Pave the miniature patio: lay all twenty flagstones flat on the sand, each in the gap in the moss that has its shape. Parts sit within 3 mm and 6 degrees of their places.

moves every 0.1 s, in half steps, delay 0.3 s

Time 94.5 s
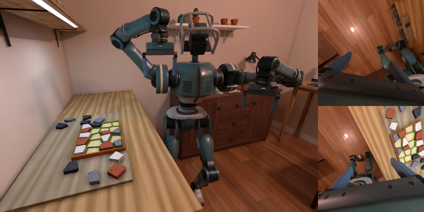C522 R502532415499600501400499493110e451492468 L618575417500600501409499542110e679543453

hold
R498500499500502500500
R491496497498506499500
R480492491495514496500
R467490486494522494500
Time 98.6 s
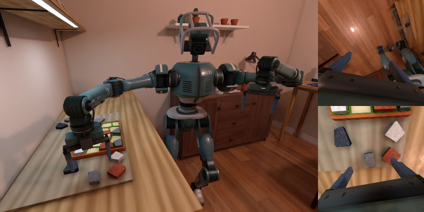C522 R440600358503600501589497546110e444549433 L618575417500600501409499542110e679543453

hold
R500518500500500500492
R500534500
R498548499502500501492
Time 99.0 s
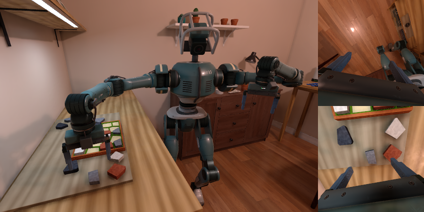C522 R440598356499600500590501543110e446547431 L618575417500600501409499542110e679543453

R498552499500500500492
R500532500500500500492
R499506502500500500492
R502498501500500500492
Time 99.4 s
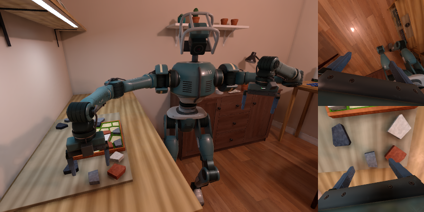C522 R440606356498600501590501543095e446550431 L618575417500600501409499542110e679543453

R500502500500500500492
R500504500500500500492
R500502500500500500492
R500500500500500500492
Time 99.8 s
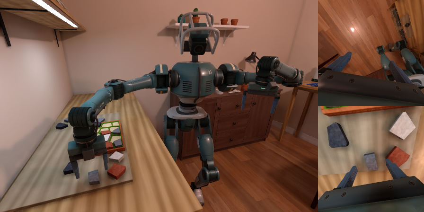C522 R440608357498600501590501543079e446551431 L618575417500600501409499542110e679543453

R500500500500500500492
R500500500500500500492
R500500500500500500492
R500500500500500500492
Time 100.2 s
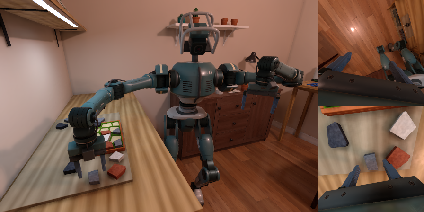C522 R440609357498600501590501543063e446551431 L618575417500600501409499542110e679543453

R500500500500500500492
R500500500500500500492
R500502500
R502514501503500499500
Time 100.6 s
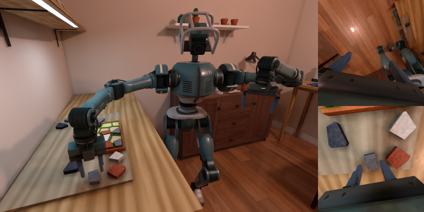C522 R440609357498600501590501543047e446551431 L618575417500600501409499542110e679543453

R502524501
R503526499503500499500
R500520500501500498492
R500510500500500500500
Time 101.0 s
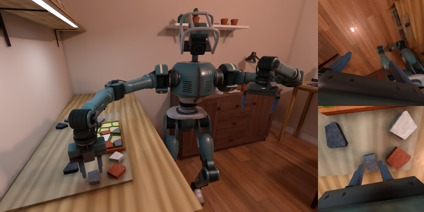C522 R440611357499600502590500543043e446552431 L618575417500600501409499542110e679543453

R500502500500500500492
R500500500
R500500500
hold
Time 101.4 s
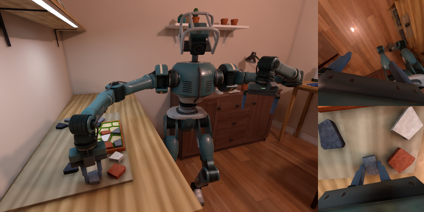C522 R440614357499600502590500543033e447554430 L618575417500600501409499542110e679543453

R500496500500500500492
R500482500
R499466504
R499458516500502500500
R498458537
R494468572500502500500
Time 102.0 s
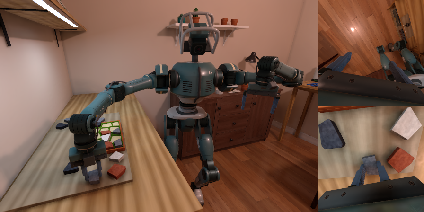C522 R440612357500600502590499543033e447553430 L618575417500600501409499542110e679543453

R493480601500504500500
R493492620500506500500
R493500626
R493502626501504498500
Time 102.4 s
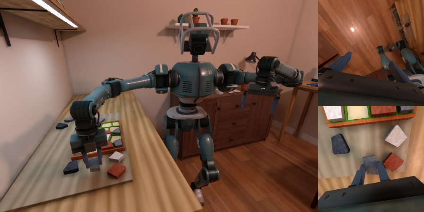C522 R440604365499600502591500542033e438550439 L618575417500600501409499542110e679543453

R492500628501506498500
R491500630503506499500
R491502630503504499500
R492502628502504501500e498500628 Le500498500
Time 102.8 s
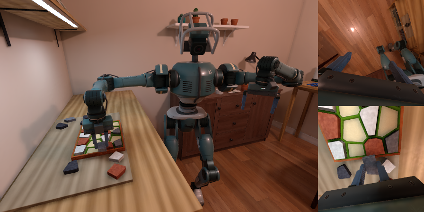C522 R438603392499600501592501539033e425550465 L618575417500600501409499542110e679543453

R492500628500506500500e511504628
R492502628e524504633
R490502628503504499500
R492500622503504499500
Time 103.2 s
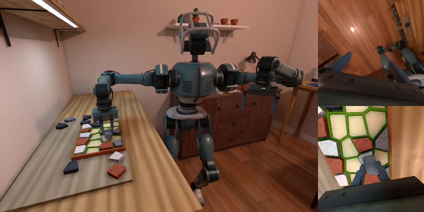C522 R436603420499600501593501536033e422548493 L618575417500600501409499542110e679543453

R493502607500504500500e555502612
R495508576500504500500
R496514547
R497512522
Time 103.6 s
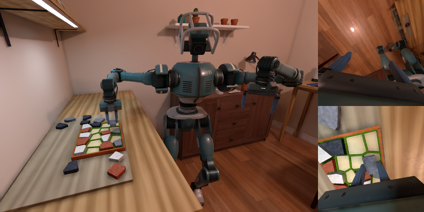C522 R435603447499600501595501532033e430548522 L618575417500600501409499542110e679543453

R498508506
hold
hold
hold
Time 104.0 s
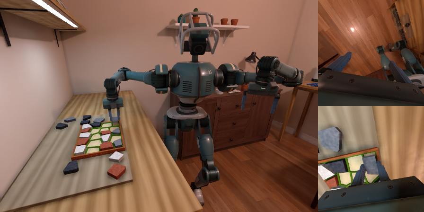C522 R434605459499600501595501531033e437549533 L618575417500600501409499542110e679543453

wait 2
R501506498
R501514496
R501518498
R502516501
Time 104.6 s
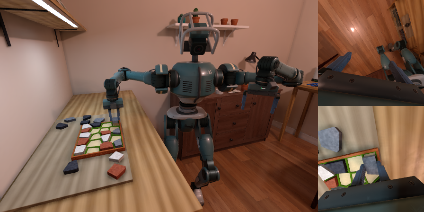C522 R434606459499600501595501531033e437549533 L618575417500600501409499542110e679543453

R500512500
R500508500500500500510
R500504500500500500507
hold
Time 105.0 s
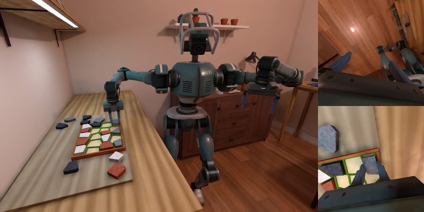C522 R434609459499600501595501531033e437548533 L618575417500600501409499542110e679543453

hold
hold
hold
R500486500
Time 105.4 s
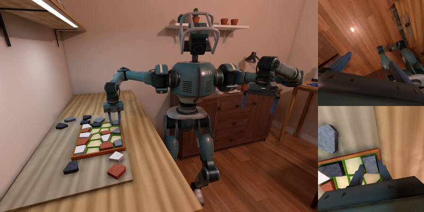C522 R434610459499600501595501531040e437548533 L618575417500600501409499542110e679543453

R497470501
R486466504500492500500e503506503
R471472505500480500509
R440484509500462500500
R415496513501446498500
